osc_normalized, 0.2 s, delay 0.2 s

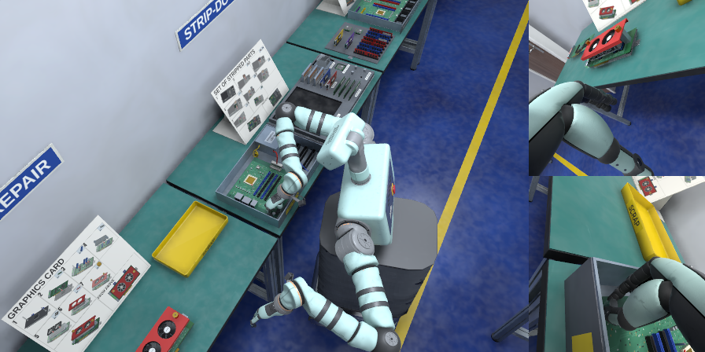R 402 46 29, 0 -1 -100, 87 50 0, 1, tips 13 30 104, 13 50 106, 5 37 54. L 319 488 113, 0 0 -100, -87 -50 0, 81, tips 13 10 103, 18 -89 104, 3 -90 105. Base. Camera 143 913 1511, 19 -57 -80, -97 -23 -6

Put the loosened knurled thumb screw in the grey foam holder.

[-0.002, -0.004, -0.001, -0.002, 0.002, 0.589, 0.99, 0.000, 0.000, 0.000, 0.000, 0.000, 0.000, 0.000, 0.000, 0.000, 0.000, 0.000, 0.000, 0.000, 0.000, 0.000, -1.00, 0.000, 0.000, 0.000, 0.000, 0.000, 0.000, 0.000, 0.000, 0.000, 0.000, 0.000, 0.000]
